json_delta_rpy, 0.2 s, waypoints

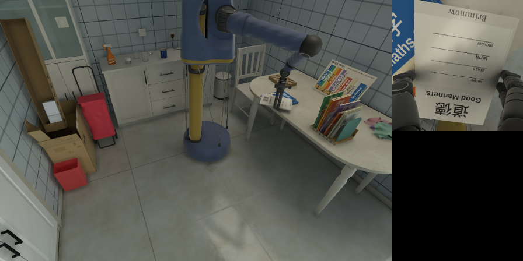R 577 -220 792, 1 0 -100, -27 -96 0, 152, tips 0 -103 170, 15 101 172, -15 100 172. Base. Camera -90 -1807 1754, -2 77 -64, 100 3 1

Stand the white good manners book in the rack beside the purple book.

{"arm": {"position": {"x": -1.1, "y": -3.1, "z": -1.4}, "rotation": {"roll": 0.1, "pitch": 0.1, "yaw": 5.0}, "thumb": {"thumb_x": 0.0, "thumb_y": 5.0, "thumb_z": 2.6}, "index": {"index_x": 0.0, "index_y": -5.1, "index_z": 1.8}, "middle": {"middle_x": 0.0, "middle_y": -1.2, "middle_z": 1.0}}}
